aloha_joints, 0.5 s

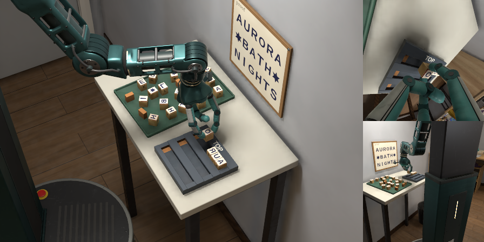R joints 5 20 75 11 -102 58, 517 -75 71, 23 -41 -89, 41 -78 46, 32, tips 0 30 106, 20 11 158, -18 10 157. Torso joints 791. Base. Camera 391 -1190 1357, 4 67 -74, 100 -8 -2
[0.088, 0.356, 1.311, 0.189, -1.775, 1.019, 0.22, 0.000, 0.030, 0.106, 0.020, 0.011, 0.158, -0.018, 0.010, 0.157, 0.791, 0.000, 0.000, 0.000]

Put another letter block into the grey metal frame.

[0.125, 0.386, 1.192, 0.184, -1.685, 1.041, 0.12, 0.000, 0.030, 0.106, 0.008, 0.004, 0.153, -0.006, 0.004, 0.152, 0.791, 0.000, 0.000, 0.000]
